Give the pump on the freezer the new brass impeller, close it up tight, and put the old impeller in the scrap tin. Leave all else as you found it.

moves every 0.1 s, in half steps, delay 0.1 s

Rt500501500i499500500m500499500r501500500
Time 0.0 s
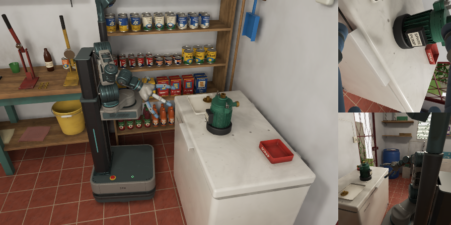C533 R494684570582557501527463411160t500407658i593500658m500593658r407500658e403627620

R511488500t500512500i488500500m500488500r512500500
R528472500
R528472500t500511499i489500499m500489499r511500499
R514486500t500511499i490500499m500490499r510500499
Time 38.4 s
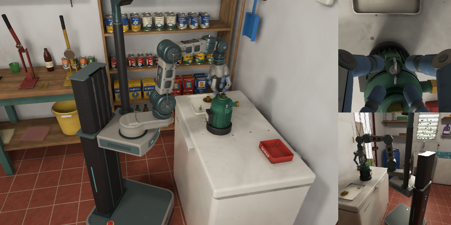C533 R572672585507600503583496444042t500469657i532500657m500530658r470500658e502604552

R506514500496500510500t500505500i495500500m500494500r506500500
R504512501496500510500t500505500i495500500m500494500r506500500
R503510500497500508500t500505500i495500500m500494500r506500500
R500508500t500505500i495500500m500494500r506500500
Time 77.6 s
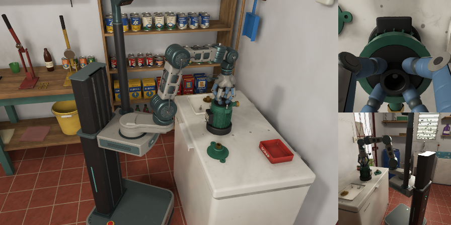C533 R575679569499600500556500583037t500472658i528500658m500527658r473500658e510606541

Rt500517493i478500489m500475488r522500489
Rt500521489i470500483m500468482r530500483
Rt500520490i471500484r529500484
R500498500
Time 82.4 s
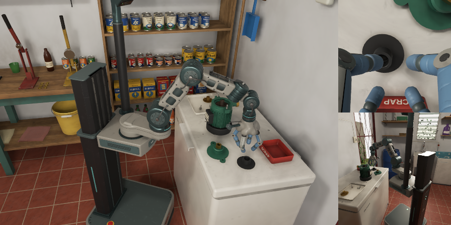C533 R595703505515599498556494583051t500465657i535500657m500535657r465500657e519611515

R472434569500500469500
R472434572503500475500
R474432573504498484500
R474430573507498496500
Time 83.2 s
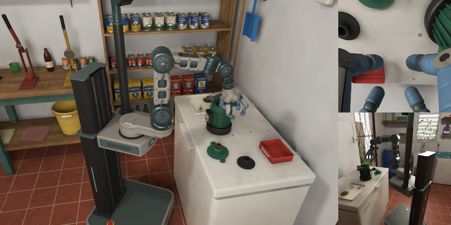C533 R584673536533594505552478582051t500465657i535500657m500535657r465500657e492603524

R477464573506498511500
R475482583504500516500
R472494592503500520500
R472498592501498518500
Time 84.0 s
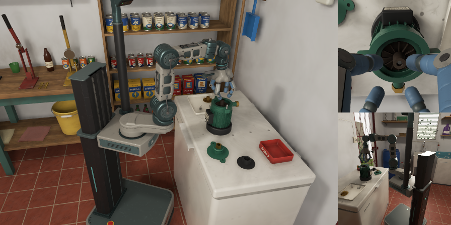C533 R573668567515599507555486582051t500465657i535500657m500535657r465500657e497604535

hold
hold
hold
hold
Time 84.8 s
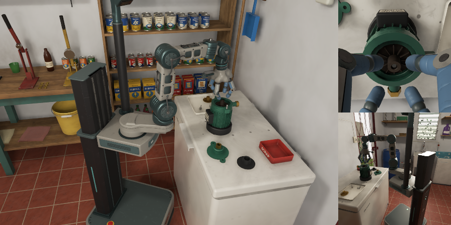C533 R574672568510599506555489583046t500468657i532500657m500533657r468500657e501604536

R510542502491500517500t500504500i495500500m500496500r505500500
R507534501494500514500t500504500r505500500
R507528501496500510500t500504500i496500500m500496500r505500500
R504520499497500506500t500504500i495500500m500496500r505500500
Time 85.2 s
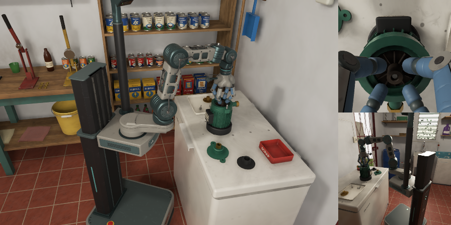C533 R575680568500600501556499583037t500473657i527500657m500529657r474500657e509606540

R500514500t500504500r505500500
Rt500504500i495500500m500496500r505500500
R500502500t500504500i495500500m500496500r505500500
Rt500504500i495500500r505500500
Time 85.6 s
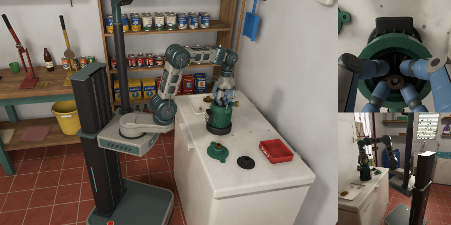C533 R575682568499600500556500583028t500478657i522500657m500524657r479500657e510606541

Rt500504500i495500500m500496500r505500500
Rt500504501i501500500m500496501r500500499
Rt500504500i501500499r499500499
Rt500503498i493500497m500496498r507500497
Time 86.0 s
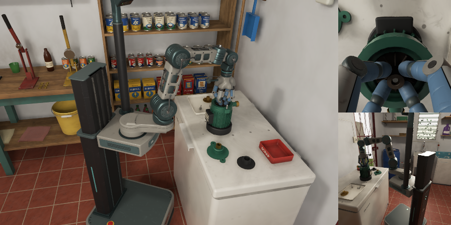C533 R575682569499600500556500583021t500481658i522500658m500522658r480500658e510606541

Rt500510494i481500491m500484491r519500491
R500498500t500516490i472500485m500474484r528500485
R500490500t500518489i470500482m500472482r530500482
R500478500t500517491
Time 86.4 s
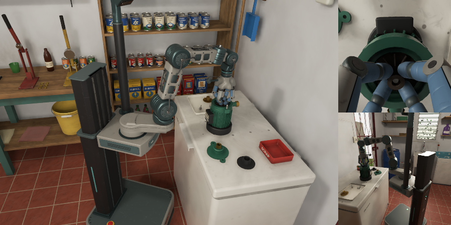C533 R575681568499600500556500583018t500484656i519500657m500520657r483500657e510606541

R500462500t500516491r528500483
R503450497
R506450486501500496500
R513456473503500492500
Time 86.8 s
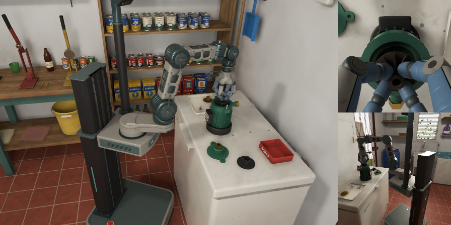C533 R576672567500600501556499583017t500484656i519500657m500520657r484500657e509605540

R522470454504500484500
R532484438506500480500
R536494425505500473500
R538500421505500468500
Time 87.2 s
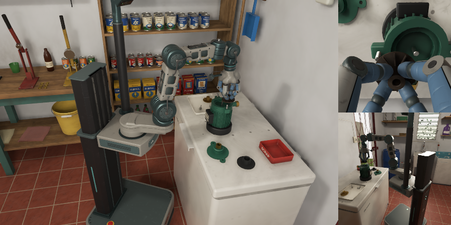C533 R583668555515599504555488583017t500484656i519500657m500520657r484500657e504604533

R535506427502500470500
R532516432500502477500
R530540440499502484500
R530562442496502490500
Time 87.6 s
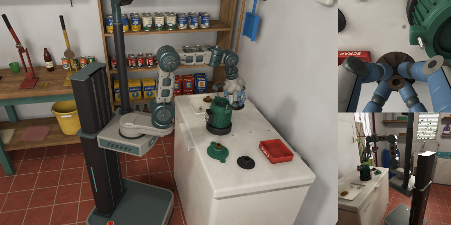C533 R591672541532595505553478582017t500484656i519500657m500520657r484500657e499604527

R527580448494500500500
R526590455494500508500
R525594459496500518500t500515492i470501482m501472482r528501483
R523594463497502528500
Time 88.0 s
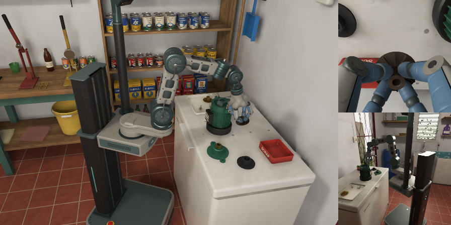C533 R596691530526596502554484583017t500484656i519500657m500520657r484500657e511606525

R522592465497502534500
R522590468498500533500
R517582472500500525500
R513574476500500517500
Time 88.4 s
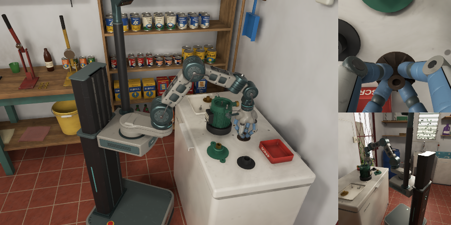C533 R600710523503600501556498583017t500484656i519500657m500520657r484500657e532617524

R509562486500500508500i470501482m501472482r528501483
R503550494i470501482m501472482r528501483
R500534500i470501482m501472482r528501483
R499522499i470501482m501472482r528501483
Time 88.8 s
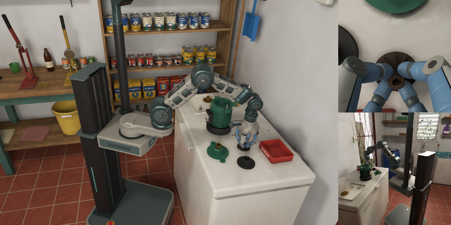C533 R601722522499600501556500583017t500484656i519500657m500520657r484500657e538623523

R500510500i470501482m502472482r528501483
Ri470501482m502472482r528501483
Ri470501482m502472482r528501483
Ri470501482m502472482r528501483
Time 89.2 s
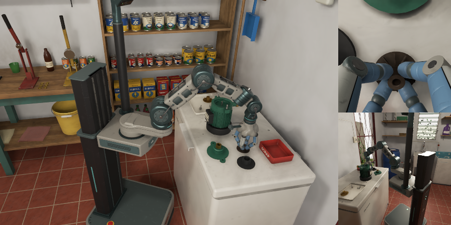C533 R601723522499600501556500583017t500484656i519500657m500520657r484500657e539623523

R500500500t500511494i476501487m501478487r521501488
Rt500504498i492500496m501492496r508500496
R500498500t500499500i501500500m500501500r499500500
R500494500t500497500i503500500m500503500r497500500
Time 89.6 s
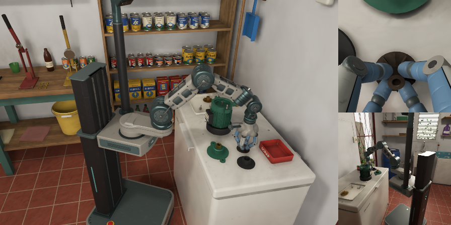C533 R601723522499600501556500583020t500482656i521500657m500521657r482500657e539623523

R500490500t500495500i505500500m500504500r495500500
R500482500t500483501i515500500m500515500r482500500
R500474500t500485501i513500500m500513500r484500500
R500466500i509500500m500508500r489500500
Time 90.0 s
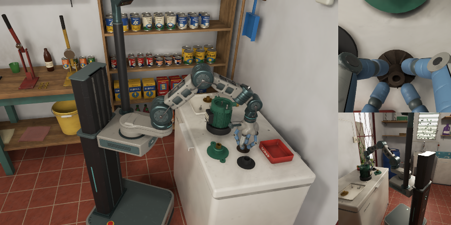C533 R601720522499600500556500583045t500468657i532500658m500533657r469500657e537622523

R500458503499500499500
R503438514500500492500
R504420530502500484500
R504408541500500475500
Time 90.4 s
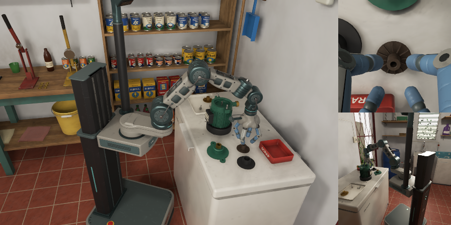C533 R602707525506600501556496583051t500465657i535500658m500535657r465500657e531616524

R504404547500500469500
R501404550503500466500
R501408552505500468500
R501420561505500476500
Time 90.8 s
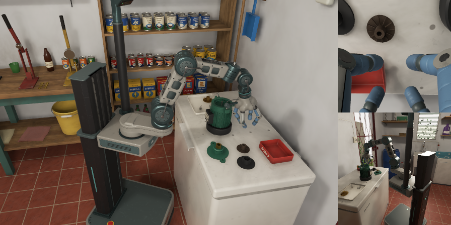C533 R603686535529596502554481582051t500465657i535500658m500535657r465500657e514607528

R499438574504498487500
R496460588507498496500
R496476599508498500500
R492486606508498503500
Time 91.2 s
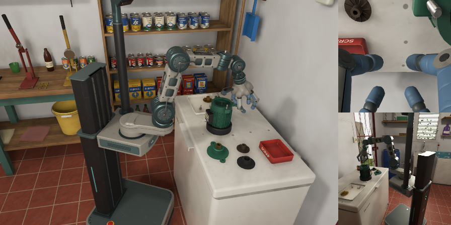C533 R603676553535593507552475582051t500465657i535500658m500535657r465500657e510606533

R487490610508498503500
R480494612510498502500
R475498609508498503500
R473500607508498503500
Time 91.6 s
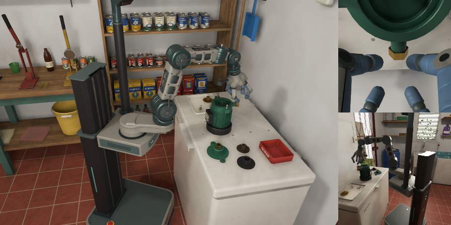C533 R598675577533594513551471581051t500465657i535500658m500535657r465500657e511606541

R470502607508498503500
R466506606508498503500
R463510603508498503500
R464524597507498504500
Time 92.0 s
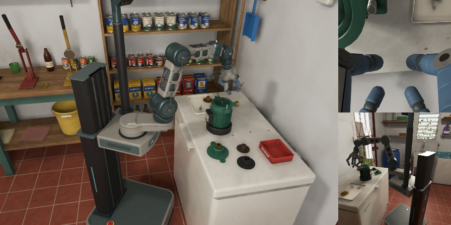C533 R591676600531593519551467580051t500465657i535500658m500535657r465500657e510607550

R464538589506498503500
R464550586506498503500
R462558584507498504500
R462562584504498507500
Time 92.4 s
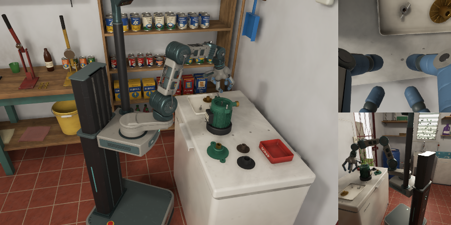C533 R583686619527593523551465579051t500465657i535500658m500535657r465500657e512608559

R464562583500500508500
R462560584494500514500
R462560584490498518500
R464558577488498517500
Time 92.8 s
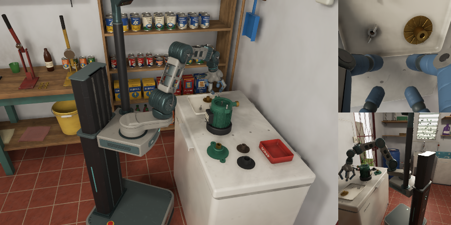C533 R575700637518596519554474580051t500465657i535500658m500535657r465500657e516614575

R467550569490500513500
R475536552493500510500
R485524534496500507500
R493512515
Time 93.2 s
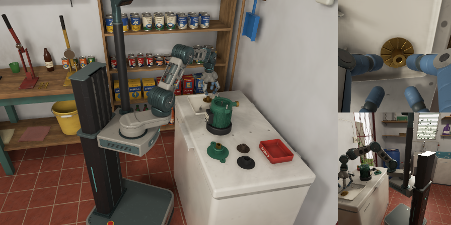C533 R569708649510599513555484582051t500465657i535500658m500535657r465500657e519621587

hold
hold
hold
hold
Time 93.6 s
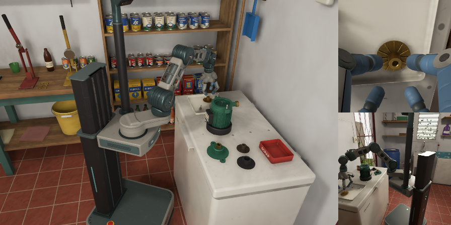C533 R568709650510599513555484582051t500465657i535500658m500535657r465500657e519621588

hold
R501518501496500504500t500504500i495500500m500496500r505500500
R503538506490500507500
R504546510487500510500t500504500i495500500m500496500
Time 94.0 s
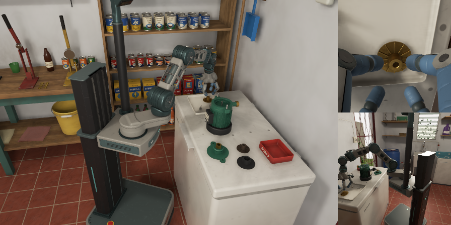C533 R569712650507599510556488582045t500468657i532500658m500532657r468500657e521624591

R504540510486500511500t500504500i495500500m500496500r505500500
R504534507489500511500t500504500i495500500m500496500r505500500
R504530507491500508500t500504500i495500500m500496500
R503522503t500504500i495500500m500496500r505500500
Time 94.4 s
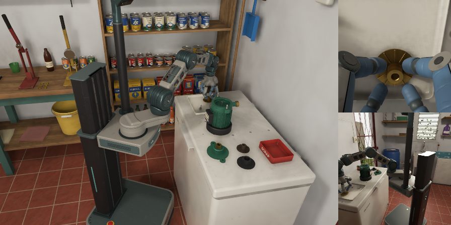C533 R569720652499600501556500583036t500473657i527500658m500528657r474500657e525634598

R500514500t500504500i495500500m500496500r505500500
Rt500504500i495500500m500496500r505500500
Rt500504500i495500500m500496500r505500500
Rt500504500i495500500m500496500r505500500
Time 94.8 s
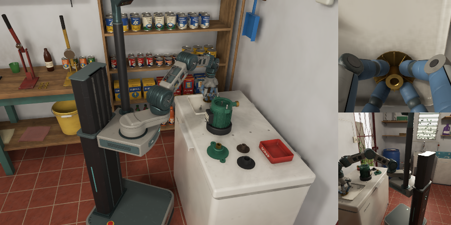C533 R569722652499600501556500583027t500478657i521500658m500523657r479500657e525635599

Rt500504500i495500500m500496500r505500500
Rt500499500i500500499m500496500r500500499
Ri500500499m500496500r499500499
Rt500501500i496500499m500499500r503500499
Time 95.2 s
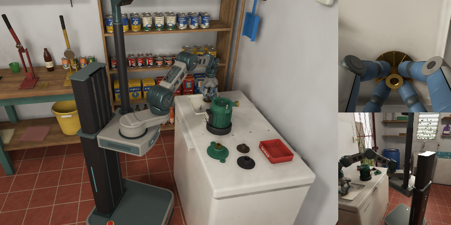C533 R569722652499600501556500583023t500478657i521500658m500520657r479500658e525635599

Rt500509497i485500494m500489495r515500494
R500498500t500517492i474500486m500479487r525500487
R500490500t500520489i468500480m500472482r531500481
R500476497
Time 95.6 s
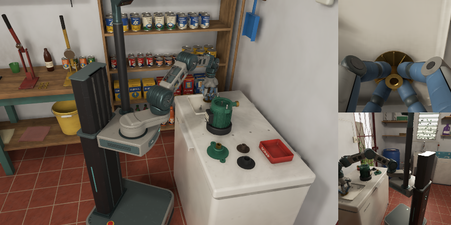C533 R569722652499600501556500583018t500481657i518500658m500517656r481500657e525635599

R502458490501500499500i470500481m500474484
R502446479504500496500
R502442459511500489500
R499440442517500483500
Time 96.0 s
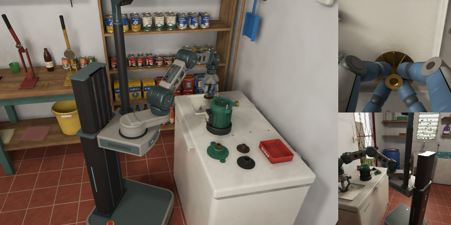C533 R570712648503600505556494583018t500481657i518500658m500517656r482500657e522626592

R499438431520500478500
R501438429521500476500
R501436424520500478500
R502434419516500479500e453456392
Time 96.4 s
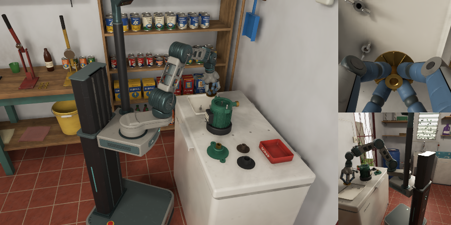C533 R571698633520596521553472580018t500481657i518500658m500517656r482500657e512610569

R502430417507500487500
R504428418500500494500
R505428419496500499500
R505430419494500500500
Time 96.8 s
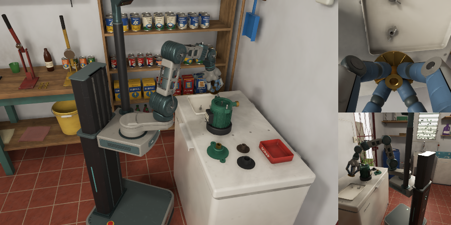C533 R572683615527593523551466579018t500481657i518500658m500517656r482500657e504605551

R505430419493502501500
R507432421491502503500
R507448424490502507500m500475485
R507468424487500513500
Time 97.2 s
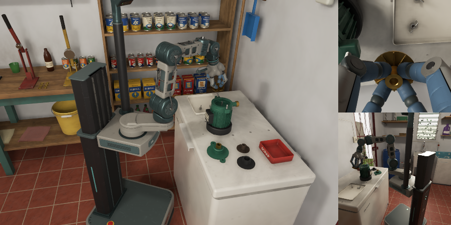C533 R573670598526595518552470580018t500481657i518500658m500517656r482500657e499604542

R509484418481500521500
R509494412481500527500
R509502412483500528500
R508506419484500524500
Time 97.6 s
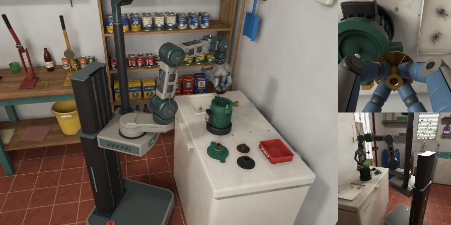C533 R574668579509599506555489583018t500481657i518500658m500517656r482500657e505605541

R506514438488500520500
R505524456493500513500i469501480r531501480
R503528472496502507500
R500522489
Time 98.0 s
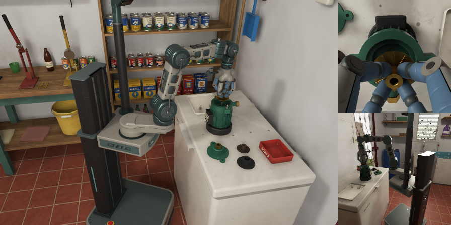C533 R575673569499600501556500583018t500481657i518500658m500517656r482500657e510606540

R499512499
hold
hold
hold
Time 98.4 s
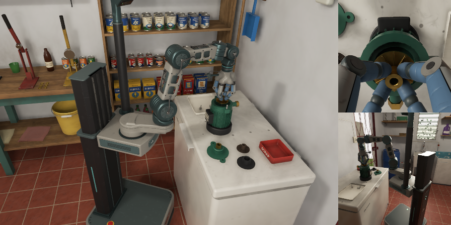C533 R575674569499600500556500583018t500481657i518500658m500517656r482500657e510606539

hold
R501502501
R501504501i469501480m500476486r531501480
R501508501
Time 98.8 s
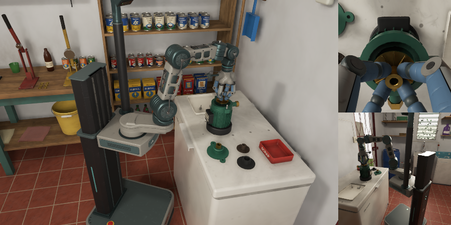C533 R575675569499600500556500583018t500481657i518500658m500517656r482500657e510606540

R500510500
R500510500
R500510500
R500510500
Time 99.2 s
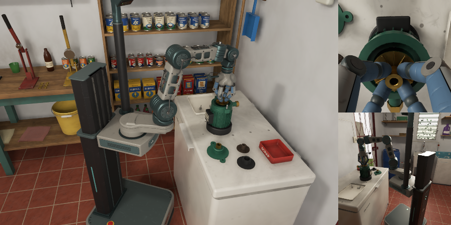C533 R576677569499600500556500583018t500481657i518500658m500517656r482500657e510606540

R501510499
R501510499
R499510499
R500512500
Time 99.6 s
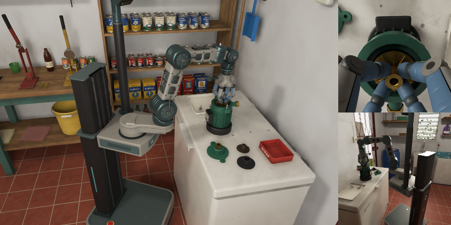C533 R576680569499600500556500583018t500481657i518500658m500517656r482500657e511606540

R500510500
R500510500
hold
R500502500i469501480m500477486r531501480
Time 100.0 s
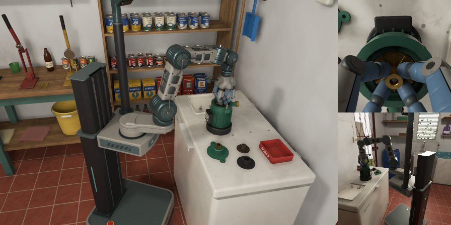C533 R576682569499600500556500583018t500481657i518500658m500517656r482500657e511606540

Ri469501480r531501480
Ri469501480r531501480
R500500500t500517491i471501482m500479488r529501482
Rt500508496i486501493m500490495r514501493
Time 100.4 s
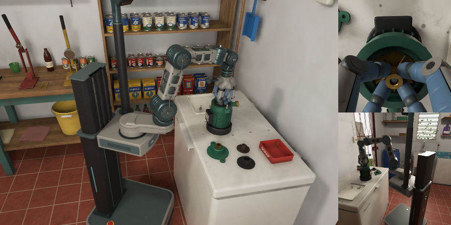C533 R576682569499600500556500583018t500481657i518500658m500517656r482500657e511606540

R500498500t500499500i501500500m500501500r499500500
R500496500t500497500i503500500m500503500r497500500
R500492500t500496500i504500500m500504500r496500500
R500484500t500487500i514500499m500513500r487500499
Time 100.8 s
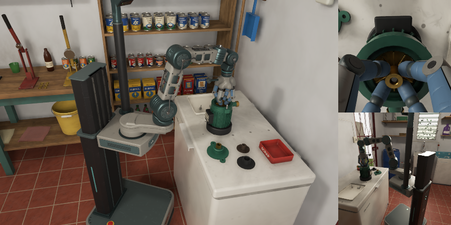C533 R576681569499600500556500583024t500477657i521500658m500520657r478500658e511606540

R499478499t500479500i522500499m500521500r479500499
R500470497t500484500i518500500m500518501r482500500
R501466496
R504466487501500496500m500505500
